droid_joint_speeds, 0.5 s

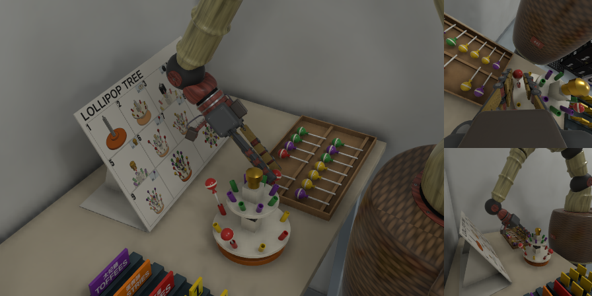R joints -5 34 41 77 -5 75 146, 421 14 114, -71 -15 -68, -52 77 37, 26. Torso joints 332. Base. Camera -51 712 788, 53 -61 -59, -76 -65 0

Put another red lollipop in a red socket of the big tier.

[0.00, 0.00, 0.00, 0.00, 0.00, 0.00, 0.00, 0.69, 0.000, 0.000, 0.000, 0.000]
